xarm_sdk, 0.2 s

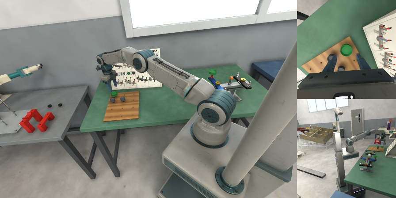R 771 26 893, -1 0 -100, 31 -95 0, 63. Base. Camera -33 451 1451, 56 -54 -63, -75 -66 -9
arm.set_servo_cartesian([771.0, 25.5, 892.8, -180.0, 0.4, 17.8])
arm.set_gripper_position(485)
base.move(0.0, 0.0, 0.0)

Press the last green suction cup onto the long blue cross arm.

arm.set_servo_cartesian([775.3, 28.2, 882.7, -180.3, 0.0, 17.3])
base.move(0.0, -0.2, 0.0)
